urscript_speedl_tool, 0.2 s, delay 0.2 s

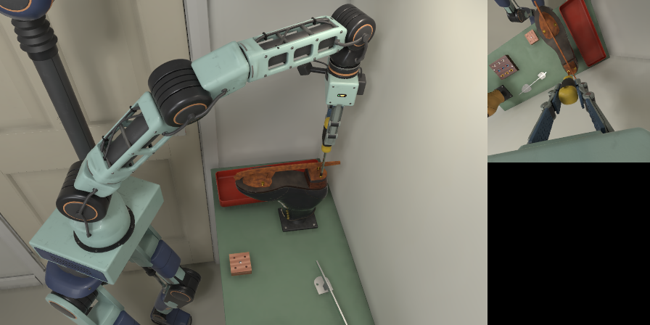R 211 698 695, 2 100 0, 10 0 99, 32. Base. Camera 1891, 0 76 65, 100 0 0

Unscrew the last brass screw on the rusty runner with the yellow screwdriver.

speedl(in_tool([-0.001, -0.002, 0.002, -0.02, -0.02, 1.85]), a=5)
rq_move(255)
set_base([0.000, 0.000, 0.00])
